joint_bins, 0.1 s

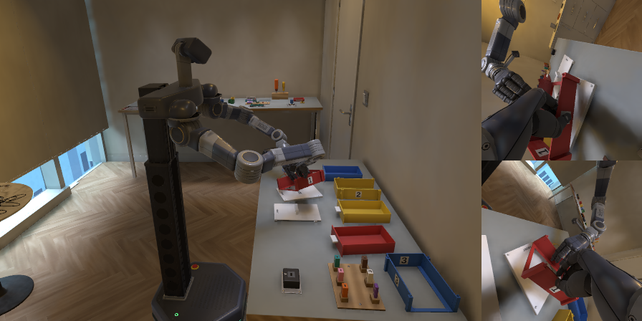R joints 24 74 -82 59 120 -71 -109, 550 -5 961, 27 35 -90, -60 79 13, 0, tips 16 44 124, 21 63 125, 4 50 126, -12 51 122, -28 90 109. L joints 57 70 -106 92 109 -30 -88, 509 108 894, 48 -17 -86, 7 99 -16, 0, tips 27 -49 120, 20 -55 126, 5 -44 122, -11 -41 119, -27 -49 109. Torso joints 609. Base. Camera 461 -1376 1570, -13 92 -36, 99 13 -4

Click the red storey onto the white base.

128 128 128 128 128 128 128 2 131 138 118 128 121 125 129 124 126 128 128 128 128 127 128 121 132 132 121 132 115 125 0 128 128 128 128 128 128 128 128 128 128 128 128 128 128 128 128 128 128 128
